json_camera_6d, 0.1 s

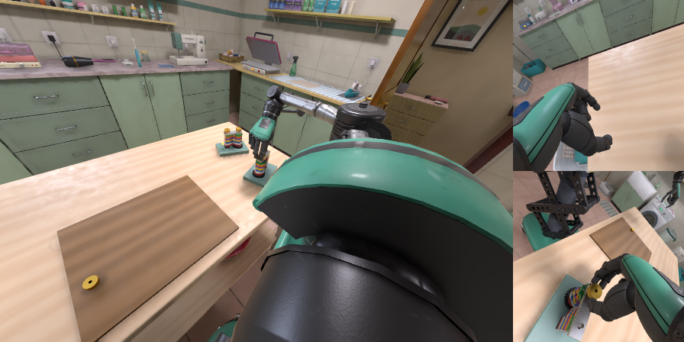R 21 -65 670, -12 77 63, -44 53 -73, 23, tips 15 28 124, 24 67 125, 6 66 125, -10 40 66, -21 39 59. L -606 243 56, 1 61 79, 87 39 -31, 31, tips 15 -15 124, 15 -79 125, 6 -44 74, -10 -40 66, -21 -39 60. Base. Head -61 36. Camera 1295, 12 -76 -63
{"right": {"position": [0.021, -0.065, 0.670], "rotation": [0.891, 0.366, -0.268, -0.437, 0.530, -0.727], "gripper": 0.023, "thumb": [0.015, 0.028, 0.124], "index": [0.024, 0.067, 0.125], "middle": [0.006, 0.066, 0.125], "ring": [-0.010, 0.040, 0.066], "little": [-0.021, 0.039, 0.059]}, "left": {"position": [-0.606, 0.243, 0.056], "rotation": [0.500, -0.690, 0.524, 0.866, 0.393, -0.309], "gripper": 0.031, "thumb": [0.015, -0.015, 0.124], "index": [0.015, -0.079, 0.125], "middle": [0.006, -0.044, 0.074], "ring": [-0.010, -0.040, 0.066], "little": [-0.021, -0.039, 0.060]}, "base": [0.000, 0.000, 0.000], "head": [-1.063, 0.624]}

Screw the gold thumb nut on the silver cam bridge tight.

{"right": {"position": [0.022, -0.065, 0.670], "rotation": [0.832, 0.423, -0.360, -0.543, 0.485, -0.686], "gripper": 0.018, "thumb": [0.016, 0.034, 0.123], "index": [0.023, 0.064, 0.124], "middle": [0.006, 0.064, 0.124], "ring": [-0.010, 0.040, 0.065], "little": [-0.021, 0.039, 0.059]}, "left": {"position": [-0.606, 0.243, 0.055], "rotation": [0.500, -0.690, 0.524, 0.866, 0.393, -0.308], "gripper": 0.031, "thumb": [0.015, -0.015, 0.124], "index": [0.015, -0.079, 0.125], "middle": [0.006, -0.044, 0.074], "ring": [-0.010, -0.040, 0.066], "little": [-0.021, -0.039, 0.059]}, "base": [0.000, 0.000, 0.000], "head": [-1.060, 0.623]}
